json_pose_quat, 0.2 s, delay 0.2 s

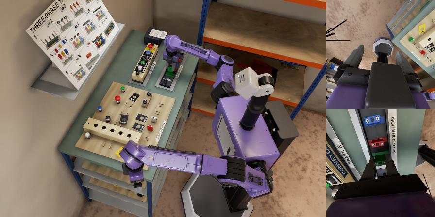R 254 -651 72, -1 0 -100, -87 49 0, 31. L 564 160 320, 0 0 -100, 0 -100 0, 94. Base. Camera 568 611 1397, -13 -58 -81, -98 18 3
{"right": {"position": [0.254, -0.651, 0.072], "rotation": [0.002, 0.504, -0.864, -0.001], "gripper": 0.031}, "left": {"position": [0.564, 0.160, 0.320], "rotation": [0.000, -1.000, 0.000, 0.000], "gripper": 0.094}, "base": [0.000, 0.000, 0.000]}

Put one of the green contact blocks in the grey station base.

{"right": {"position": [0.254, -0.652, 0.066], "rotation": [0.002, 0.503, -0.864, 0.000], "gripper": 0.020}}
